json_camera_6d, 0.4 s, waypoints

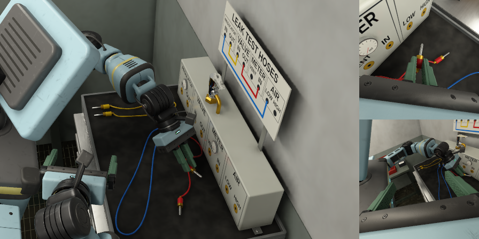R -196 81 971, -2 -43 90, 99 11 8, 110. L 27 130 1338, 42 88 21, -71 47 -53, 13. Camera 1072, 9 -74 -67
{"right": {"position": [-0.196, 0.081, 0.971], "rotation": [0.136, -0.895, -0.424, 0.990, 0.115, 0.077], "gripper": 0.110}, "left": {"position": [0.027, 0.130, 1.338], "rotation": [0.564, -0.077, -0.822, -0.709, 0.466, -0.530], "gripper": 0.013}}

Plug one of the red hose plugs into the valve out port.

{"right": {"position": [-0.196, 0.081, 0.971], "rotation": [0.137, -0.895, -0.424, 0.990, 0.115, 0.076], "gripper": 0.110}, "left": {"position": [0.014, 0.097, 1.371], "rotation": [0.723, -0.193, -0.664, -0.454, 0.591, -0.667], "gripper": 0.000}}
